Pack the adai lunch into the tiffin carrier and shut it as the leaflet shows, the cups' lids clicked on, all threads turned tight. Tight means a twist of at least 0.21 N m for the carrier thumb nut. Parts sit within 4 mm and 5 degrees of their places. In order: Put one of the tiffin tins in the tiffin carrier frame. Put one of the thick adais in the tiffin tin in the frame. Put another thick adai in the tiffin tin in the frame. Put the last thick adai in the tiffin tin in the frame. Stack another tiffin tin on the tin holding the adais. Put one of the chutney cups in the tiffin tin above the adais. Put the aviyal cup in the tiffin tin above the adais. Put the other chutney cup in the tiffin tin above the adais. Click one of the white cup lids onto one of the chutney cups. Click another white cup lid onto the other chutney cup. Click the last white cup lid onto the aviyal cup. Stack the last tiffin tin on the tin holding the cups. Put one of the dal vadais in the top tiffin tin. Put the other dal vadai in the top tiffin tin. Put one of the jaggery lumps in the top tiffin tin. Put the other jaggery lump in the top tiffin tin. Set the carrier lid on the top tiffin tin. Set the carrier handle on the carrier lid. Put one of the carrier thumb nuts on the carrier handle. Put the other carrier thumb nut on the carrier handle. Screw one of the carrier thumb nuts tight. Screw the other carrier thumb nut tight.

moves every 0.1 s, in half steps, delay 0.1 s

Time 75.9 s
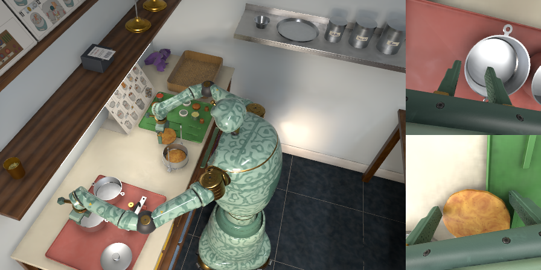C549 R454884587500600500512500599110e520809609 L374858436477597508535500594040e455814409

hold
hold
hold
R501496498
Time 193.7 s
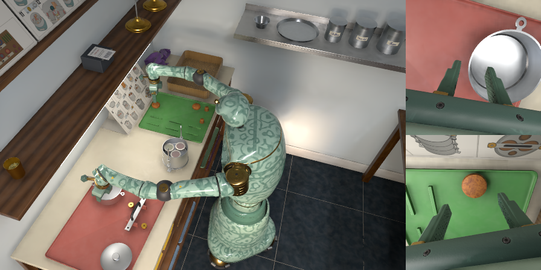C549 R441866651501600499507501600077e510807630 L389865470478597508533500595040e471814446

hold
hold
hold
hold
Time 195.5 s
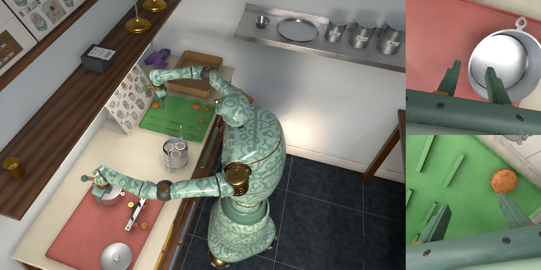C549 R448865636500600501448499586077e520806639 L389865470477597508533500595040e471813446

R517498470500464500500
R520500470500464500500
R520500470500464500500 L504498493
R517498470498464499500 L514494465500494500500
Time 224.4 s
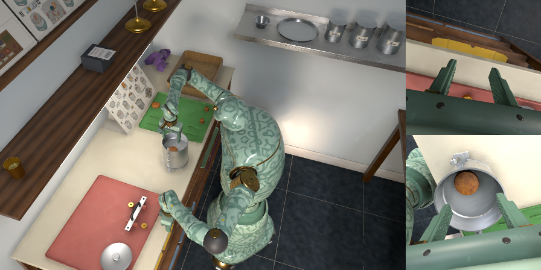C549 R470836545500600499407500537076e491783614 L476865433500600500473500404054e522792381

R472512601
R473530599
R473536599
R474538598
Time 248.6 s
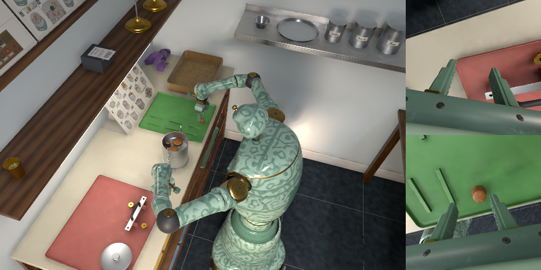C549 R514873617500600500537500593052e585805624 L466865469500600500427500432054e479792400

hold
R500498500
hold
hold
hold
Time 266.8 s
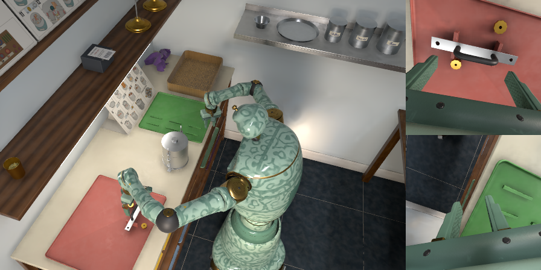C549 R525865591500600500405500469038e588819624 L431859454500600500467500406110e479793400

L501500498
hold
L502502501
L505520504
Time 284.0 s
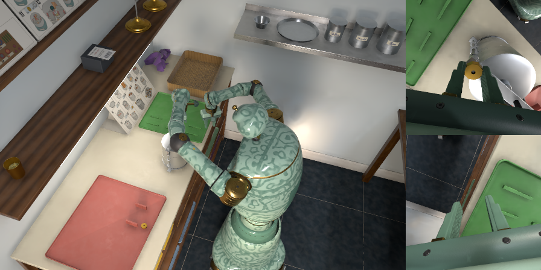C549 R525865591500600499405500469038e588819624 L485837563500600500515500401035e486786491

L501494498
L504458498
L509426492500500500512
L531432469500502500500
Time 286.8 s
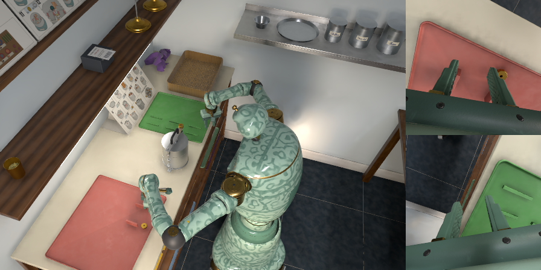C549 R525865591500600499405500469038e588819624 L452869454500600500486500401048e485808390

L460530429499506502500
L476518457
hold
hold
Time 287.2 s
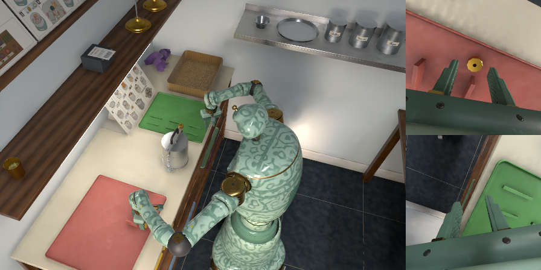C549 R525865591500600500405500469038e588819624 L443876439500600500483500402048e489809385

L502498501
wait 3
L502500501
hold
L500500500
hold
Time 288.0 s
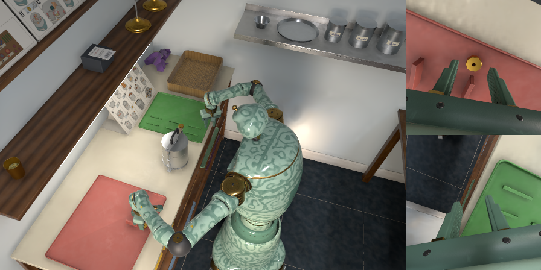C549 R525865591500600500405500469038e588819624 L443876440500600500483500402048e489809385

hold
L500512500500500500494
L501526498
L501530498
L501526498
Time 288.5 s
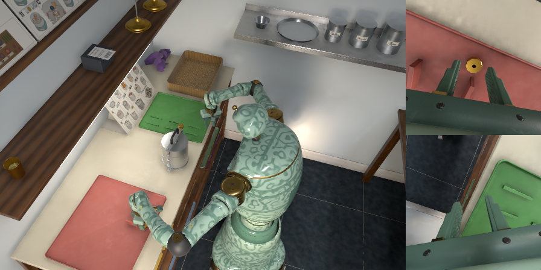C549 R525865591500600500405500469038e588819624 L443878440500600500483500401042e489810385

L500516500
L500510500
hold
hold
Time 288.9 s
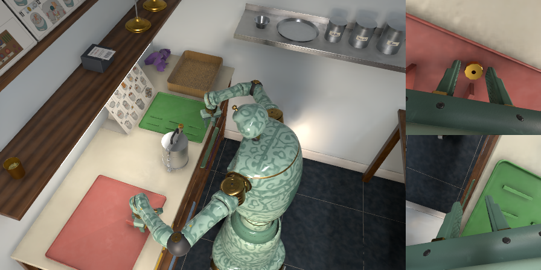C549 R525865591500600500405500469038e588819624 L443883440500600500483500401042e488811386

hold
L503498500500500500460
L501498498500500500460
L500498500500500500463
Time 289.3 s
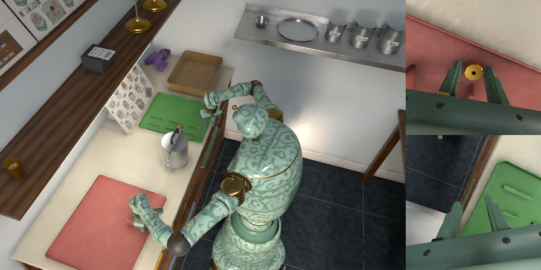C549 R525865591500600500405500469038e588819624 L443883440500600500483500401027e489811386

hold
L502480504
L502446507500498500500
L506424521500494500500
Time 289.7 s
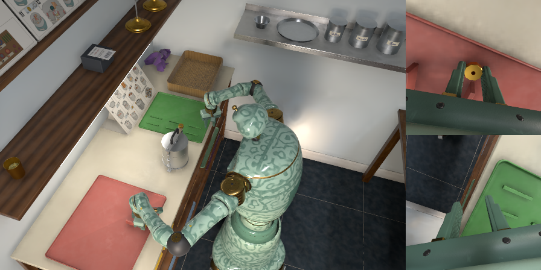C549 R525865591500600500405500469038e588819624 L443880440500600500483500401026e489810386

L513418544500492500500
L519426568500490500500
L522438583500490500500
L524450590498490499500e456478554
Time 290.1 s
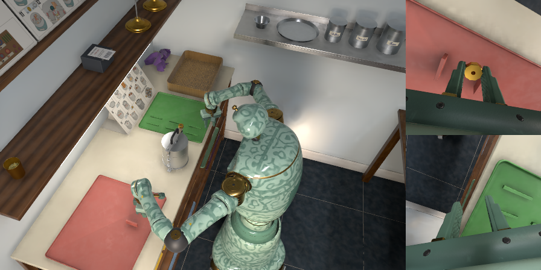C549 R525865591500600500405500469038e588819624 L447863453499600500490500401026e484807391

L525454593500490500500e455472561
L525454593500490500500
L525454593501492498500
L525454593503492500500
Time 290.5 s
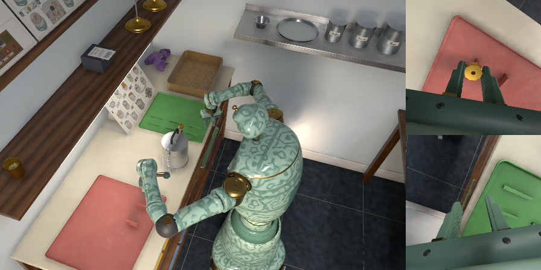C549 R525865591500600500405500469038e588819624 L451855470500600499496499400026e477802400

L526454594502490501500
L528454593500490500500
L526454591500490500500
L526454591502490501500
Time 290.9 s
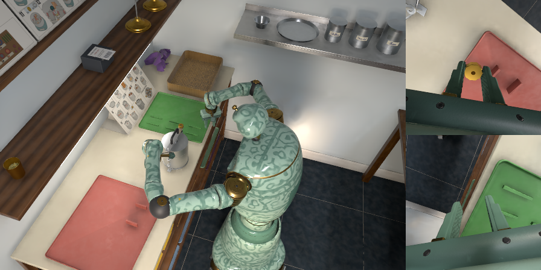C549 R525865591500600500405500469038e588819624 L457844492500600499504499400026e469793421

L526454591502490501500
L526456591503492500500
L525456593503492500500
L524464587502490501500
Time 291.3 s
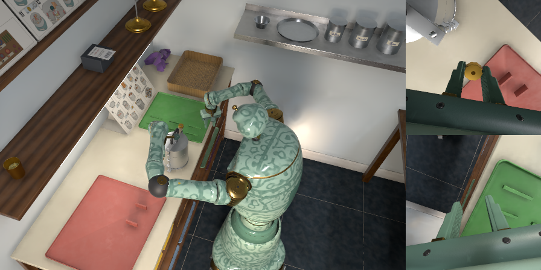C549 R525865591500600500405500469038e588819624 L462836509500600500510500401026e468787435

L522478577502492501500
L517490552502494501500
L508496525
hold
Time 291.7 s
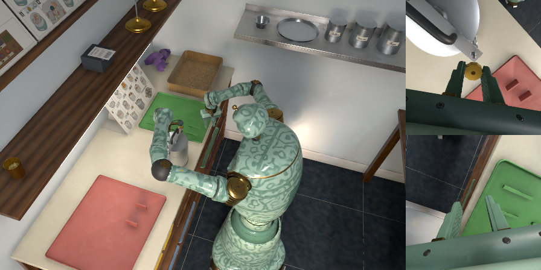C549 R525865591500600500405500469038e588819624 L466831524500600500516500401026e470781452

hold
hold
hold
L514504501
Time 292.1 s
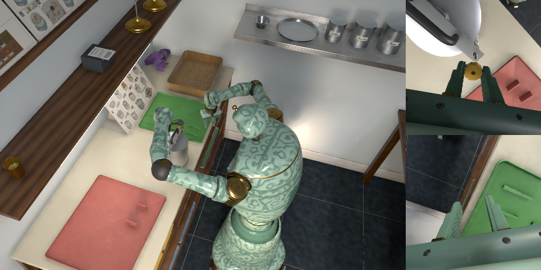C549 R525865591500600500405500469038e588819624 L466832524500600500516500401026e470781451

L529508503
L523508503
L507506501
L500508497
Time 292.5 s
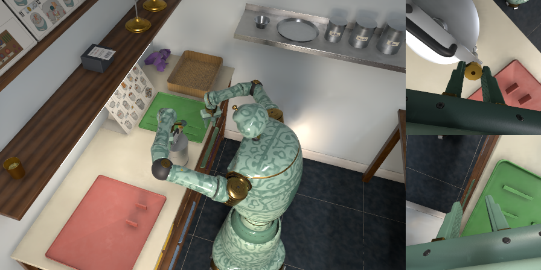C549 R525865591500600499405500469038e588819624 L470833524500600500516500401026e470781452

L498508496
L498506499
L498506499
L500508500
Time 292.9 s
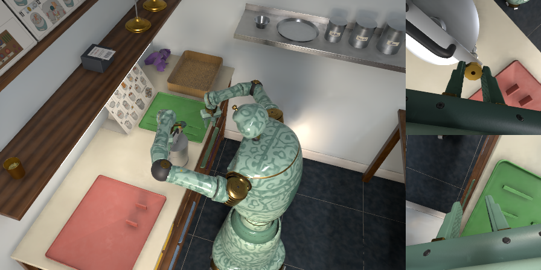C549 R525865591500600500405500469038e588819624 L469835524500600500516500401026e469782452

L500510500
hold
hold
hold
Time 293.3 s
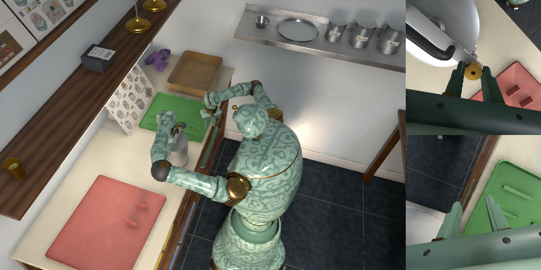C549 R525865591500600500405500469038e588819624 L469837524500600500516500401026e469783452

R495462496 L500504500
R485424490 L500506500
R467406478 L500506497e496514499
R448412465501500498500 Le496514499
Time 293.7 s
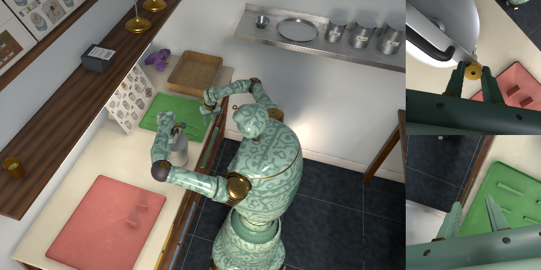C549 R521853588500600499405499469038e583811624 L469837524500600500516500401026e469784452

R433426455 L500506500
R421436448
R416444444
R414446445
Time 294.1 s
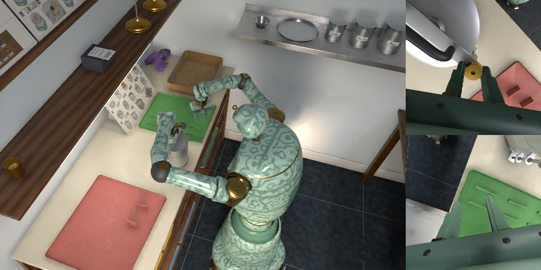C549 R505838578501600500405501469038e564800616 L469837524500600500516500401026e469785452

R414450445
R416456444
R425480449
R441502462
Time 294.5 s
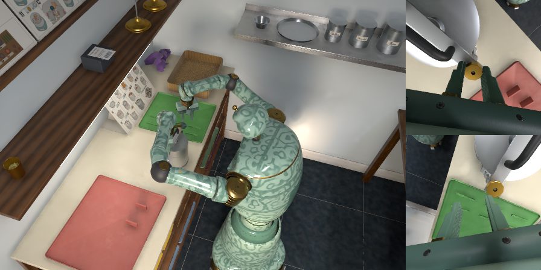C549 R490830568501600500405501469038e551794606 L469837524500600500516500401026e469785452

R465510479
Re491514492
hold
hold
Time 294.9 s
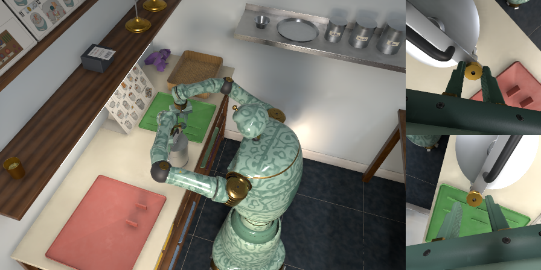C549 R484831564501600500405501469038e544794599 L469837524500600500516500401026e469785452

R497510503
R496520505
R499528504
R500530500
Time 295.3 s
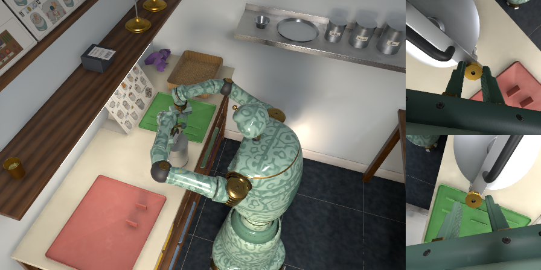C549 R483834565500600500405500469038e544797599 L469837524500600500516500401026e469785452

R500522500
R500512500
hold
R500502500
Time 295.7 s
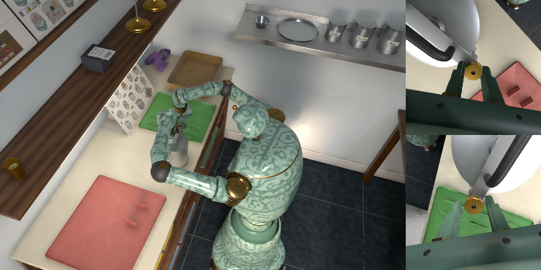C549 R484838565500600500405500469038e544800600 L469837524500600500516500401026e469785452

R500500500500500500462
hold
hold
hold
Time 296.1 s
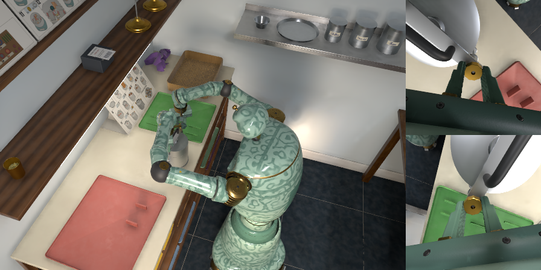C549 R483838565500600500405500469026e544800600 L469837524500600500516500401026e469785452

R500500500500506500500 L501506498500508500500
R500500500500544500500 L501506498498542499500
R500500500500584500500 L501506498498582499500
R500500500500602500500 L501506498498600499500
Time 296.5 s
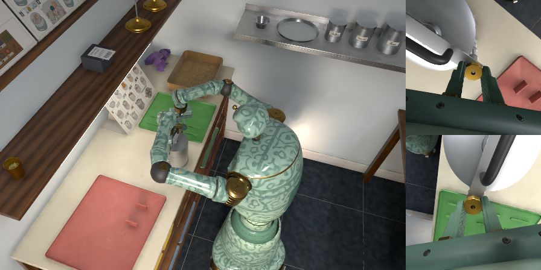C549 R484838565500600500400500499026e545797600 L469837524500600500486500401026e468788452

R500500500501606498500 L501506498498604499500
R500500500501608498500 L503506500498606499500
R497500500500608500500 L503506500498606499500e494546508
R497500500500608500500 L503506500498606499500
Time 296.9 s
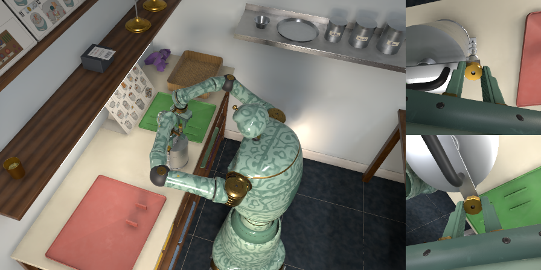C549 R484838565500600500422500562026e546791600 L469837524499600501428500431026e467793452

R497500500500606500500 L503506500497606497500
R497500500500606500500 L503506500498606499500e499542514
R496500502501608498500 L503506500498606499500
R497500503501608498500 L503506500498606499500
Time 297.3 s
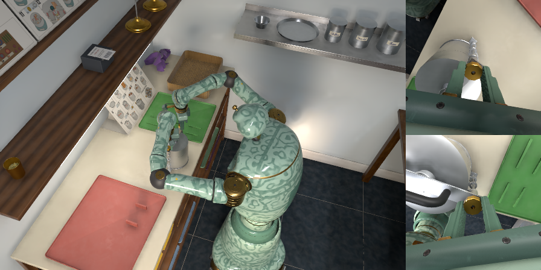C549 R484838564500600500498500600026e547781598 L469837524499600500400499510026e466803455

R497500503500608500500 L503506500498606499500e500512503
R497500503500608500500 L503506500498606499500e500498500
R497500503501602498500 L503506500498606499500e500500500
R499500504501564498500 L503506500497606497500e500502500
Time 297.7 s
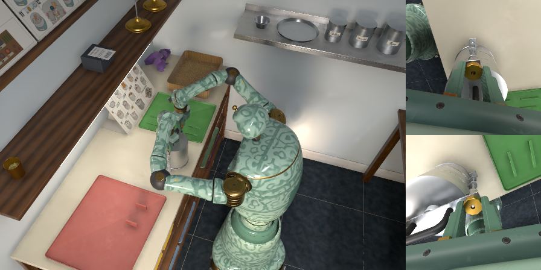C549 R484838564500600499561501579026e548775596 L469837524499600501428499569026e466805455

R498500506503526500500 L503506500497606497500e500504503
L503506500498606499500e500504500
L504504498498606499500e500504500
L504504498498606499500e500504500
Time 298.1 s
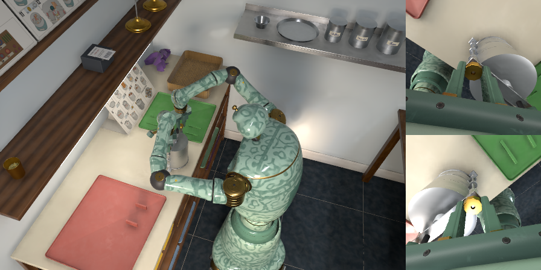C549 R484838564500600499576500565026e548772594 L469837524500600501496499600026e466805455

L504504498498606499500e500502500
L504504498496606499500e500498500
R499500507502498501510 L504504498496600499510e500500500
L503504497498564499500
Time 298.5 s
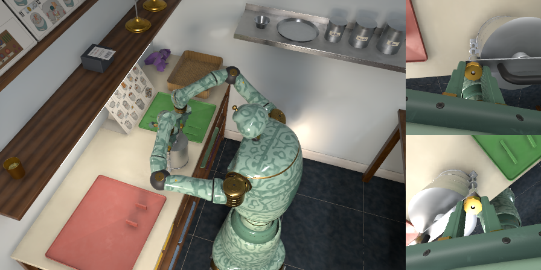C549 R483838564500600499576501565028e548772594 L469837524500600501573500569034e466805455

L501504498498524499500
R501500498
R503500497501492498500 L503498500499494502500
R501500498500454500500 L501498498502458501500
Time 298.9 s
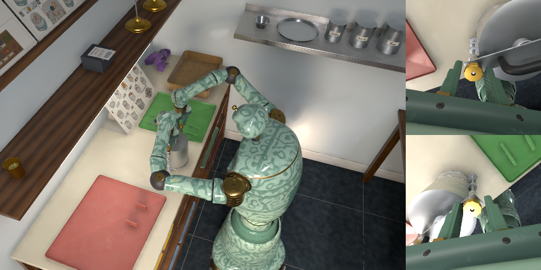C549 R483838565500600500575500566036e548772594 L469838524500600500579500561036e466806455

R501498498499412502500 L500498500502418501500
R501500498500392500500 L500500500500398500500
R500500500500386500500 L500498500500396500500
R500500500499388502500 L501498498500398500500
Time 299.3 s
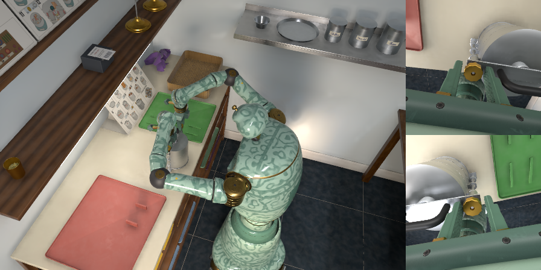C549 R483838565501600500511500599036e547780598 L469838524500600500523500597036e466798453

R503498500499388502500 L501498498502396501500
R503498500502386501500 L501498498502396501500
R501500498502386501500 L501498498500396500500
R498500499499386502500 L500498500500396500500
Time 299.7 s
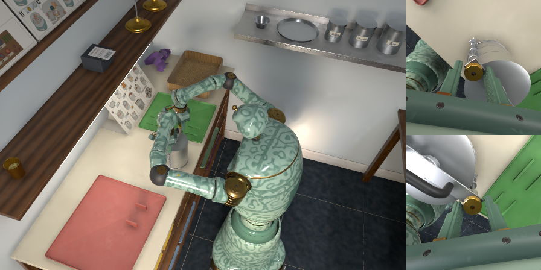C549 R484838565500600500442500582036e546786600 L469838524500600500458500591036e467792452

R500500500499388502500 L500498500500396500500
R502500501502386501500 L500498500502396501500
R503500500502386501500 L501498498502396501500
R501498498500388500500 L501498498500396500500
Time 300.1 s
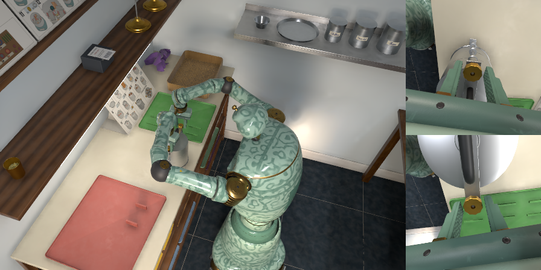C549 R483838565500600500400500501036e545797601 L469838524500600500404500527036e470782451

R501498498500388500500 L501498498500396500500
R500500500499388502500e491544492 L500498500502396501500
R500500500500388503500 L501498498502398501500
R501500498500388503500e494526495 L501498498500398500500
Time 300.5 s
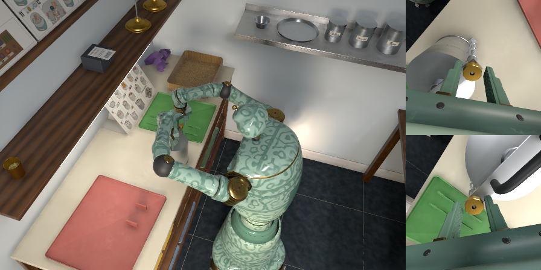C549 R483838565500600499424500435036e543803600 L469838524500600500408500461036e472776452

R501500498502386501500e497510497 L501498498500396500500
R500498500500388500500e498500499 L500498500502396501500
R501498498500394500500e502496501 L500496500502396501500e512480505
R503500500500434500500 L501498498502398501500e500500500
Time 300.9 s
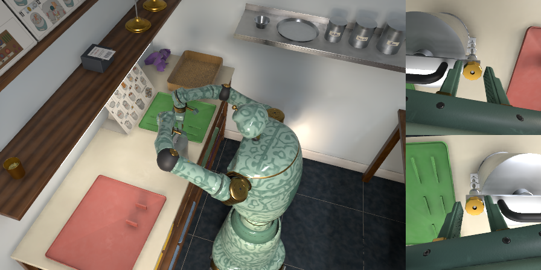C549 R483838565500600500505500400036e542806599 L469838524500600500469500405036e477767454

R500500500500474500500 L500498500502402501500e498502499
L500500500500438500500
L501498498500478500500
R503498500
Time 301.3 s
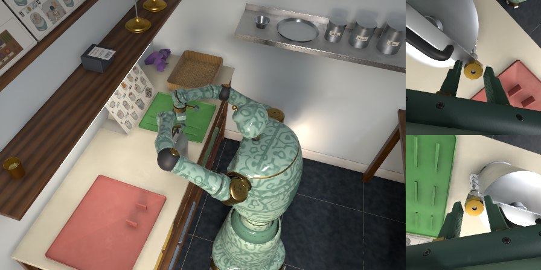C549 R483838565501600500517500401036e542806599 L469838524500600500515500401036e477767454

hold
L502500501
L503502503
L503502503
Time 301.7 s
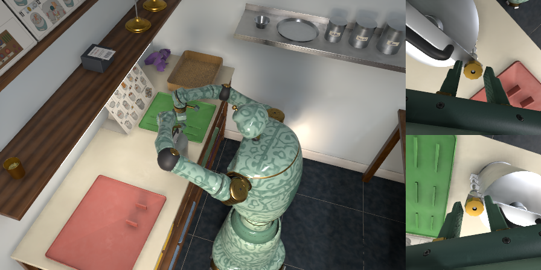C549 R483838565501600500517500401036e542806599 L469838524500600500515500401036e477767454

L504502501
L503500500
R501498498500500500464 L501500498500500500464
hold
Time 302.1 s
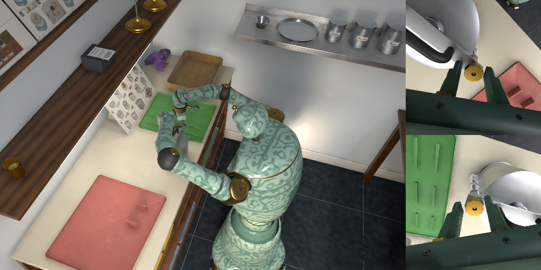C549 R483838565501600500517500401036e542806599 L470838524500600500515500401036e477767454

R500500503502500501500
hold
R502500501500524500500 L500498500500522500500
R502500501500570500500 L502498501500564500500
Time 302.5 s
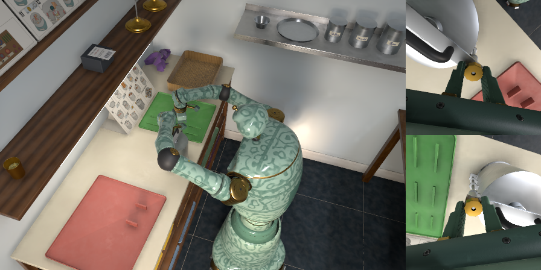C549 R483838564500600500511500401027e543806599 L470838524500600500510500400027e476768454

R502500501500602500500 L503498500500594500500
R502500501501614498500 L503500500498604499500
R500500503501614498500 L503500500498604499500
R500500503501614498500 L503500500498604499500
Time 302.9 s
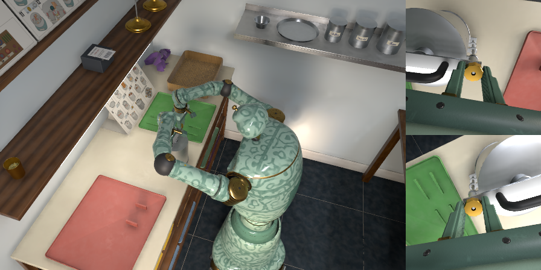C549 R483838564500600499438499421027e544798601 L470838524500600500441500419027e472776452

R500500503501616498500 L503500500498604499500
R502500504501616498500 L501500498498604499500
R502500504501616498500 L501500498498604499500
R503500503503616497500 L501500498498604499500
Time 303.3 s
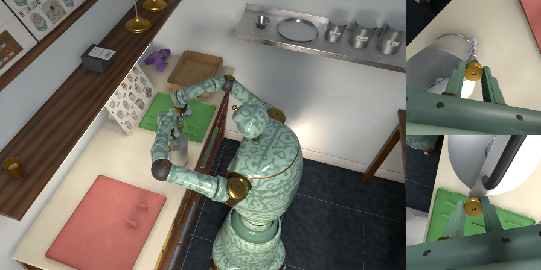C549 R483838564499600499402499483027e546791600 L470838524500600501404500473027e470782452

R503500503503616497500 L501500498498604499500
R503500503500614497500 L501500498498604499500
R505500504500614497500 L501500498498602499500
R505500504501616496500 L500500500500604500500
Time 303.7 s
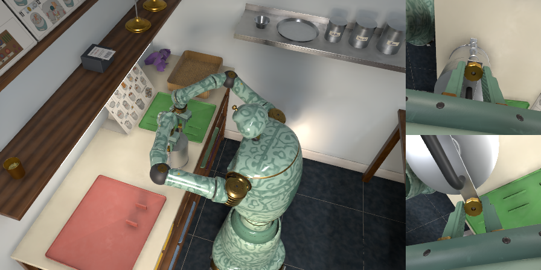C549 R483838564499600499421500561027e547783599 L470838524500600500412500547027e468790452

R505500504501614496500 L500500500500604500500
R506500502501614498500 L500500500500604500500
R506500502501616498500 L503500500498604499500e497542510
R504500501500614497500 L503500500498604499500
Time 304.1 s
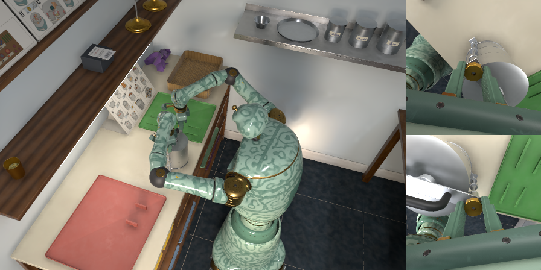C549 R483838564499600500503500600027e548773595 L470838524500600500478500598027e466799454

R504500501500616497500e500482487 L503500500500604500500
R504500501501614498500e500496497 L503500500500604500500
R504500501501590498500e499506504 L502500501498604499500e501516506
R504500501501546498500 L502500501498604499500e502504501
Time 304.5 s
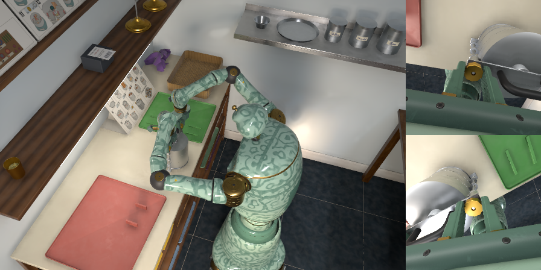C549 R483838565499600500567500574027e549771593 L469838524500600500544500590027e466805455

R504500501501514498510 L503500503500582500510
R503500500501500498509 L504500501500540500509e500502500
L504500501500510500500
hold
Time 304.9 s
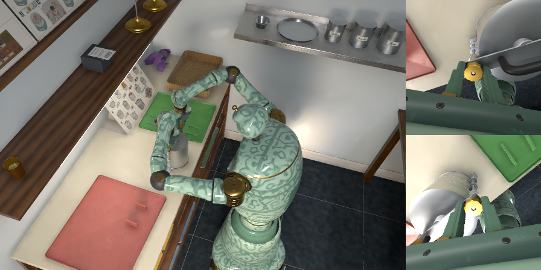C549 R483838565500600500575500566027e548771593 L469838524500600500579500561027e466806456

L504500501500500500500
hold
R503500500500476500500 L500498500500476500500
R501498498500432500500 L500498500500436500500
